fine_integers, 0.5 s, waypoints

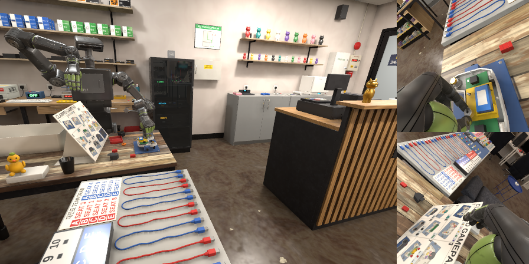R 424 -44 1107, 0 0 -100, 100 0 0, 96, tips 15 -12 123, 21 106 124, 4 106 125, -13 107 122, -28 104 102. L 561 312 804, -1 0 -100, -96 -28 1, 0, tips 13 -37 123, 16 -59 124, 7 -44 64, -9 -41 57, -21 -40 52. Base. Camera 1747 137 1244, -86 40 -32, 41 91 4
42372,-4430,110671,22213,22203,-31,9600,1495,-1202,12307,2111,10564,12424,395,10632,12533,-1254,10667,12163,-2815,10435,10223,56149,31237,80388,25067,-18791,-111,0,1317,-3741,12296,1586,-5874,12416,654,-4378,6448,-944,-4086,5732,-2139,-4042,5232,0,0,0

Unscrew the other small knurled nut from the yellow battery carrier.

42385,-4401,110656,22218,22212,-26,9600,1492,-1200,12307,2112,10562,12425,393,10631,12533,-1256,10666,12164,-2816,10434,10224,56502,31520,80406,19039,-24943,-198,325,1440,-3343,12367,1584,-6188,12426,653,-4383,6937,-935,-3988,6109,-2100,-3945,5535,1,-5,-2
